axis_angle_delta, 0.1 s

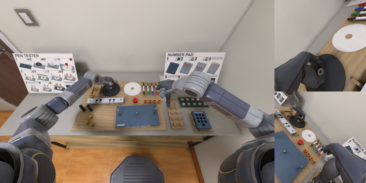R 439 -138 212, 0 0 -100, 94 34 0, 96, tips 15 -12 123, 21 106 124, 4 106 125, -13 107 122, -28 104 102. L 650 214 32, -1 0 -100, -94 34 1, 18, tips 15 -31 124, 24 -62 125, 6 -64 125, -10 -40 63, -21 -39 56. Base. Head 0 52. Camera 110 0 673, 62 0 -79, 0 -100 0

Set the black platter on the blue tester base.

right position: 0.0 0.0 0.0
left position: 0.0 0.0 1.0; rotation: -0.22 -0.89 0.40 0.1; gripper: 0.3; thumb: 0.1 -1.4 -0.4; index: -0.1 0.7 -0.2; middle: 0.0 0.9 -0.3; ring: 0.0 0.0 -0.2; little: 0.0 -0.1 -0.1
base: 0.0 0.0 0.0
